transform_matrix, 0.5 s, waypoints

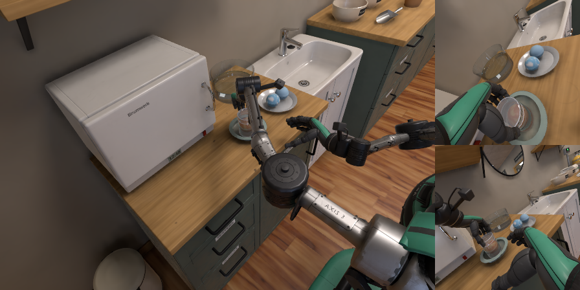R 503 -44 100, 80 45 -40, 54 -83 12, 90, tips 15 -6 124, 21 99 125, 4 99 125, -12 100 121, -28 100 105. L 681 -38 96, 0 0 -100, -79 62 1, 66, tips 15 -7 124, 22 -87 126, 4 -89 125, -12 -84 122, -27 -83 109. Camera 174 521 727, 55 -42 -72, -70 -71 -11
right matrix: 0.277 0.538 0.796 0.503 0.314 -0.834 0.454 -0.044 0.908 0.124 -0.400 0.100; gripper: 0.090; thumb: 0.015 -0.006 0.124; index: 0.021 0.099 0.125; middle: 0.004 0.099 0.125; ring: -0.012 0.100 0.121; little: -0.028 0.100 0.105
left matrix: -0.618 -0.786 -0.005 0.681 -0.786 0.618 0.004 -0.038 0.000 0.006 -1.000 0.096; gripper: 0.066; thumb: 0.015 -0.007 0.124; index: 0.022 -0.087 0.126; middle: 0.004 -0.089 0.125; ring: -0.012 -0.084 0.122; little: -0.027 -0.083 0.109

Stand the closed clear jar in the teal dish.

right matrix: 0.278 0.538 0.796 0.503 0.314 -0.834 0.454 -0.044 0.908 0.124 -0.400 0.100; thumb: 0.015 -0.005 0.124; middle: 0.004 0.098 0.125; ring: -0.012 0.099 0.122; little: -0.028 0.099 0.105
left matrix: -0.618 -0.786 -0.006 0.681 -0.786 0.618 0.003 -0.038 0.001 0.007 -1.000 0.095; gripper: 0.087; thumb: 0.015 0.005 0.124; index: 0.022 -0.100 0.126; middle: 0.005 -0.102 0.125; ring: -0.012 -0.096 0.121; little: -0.027 -0.097 0.106
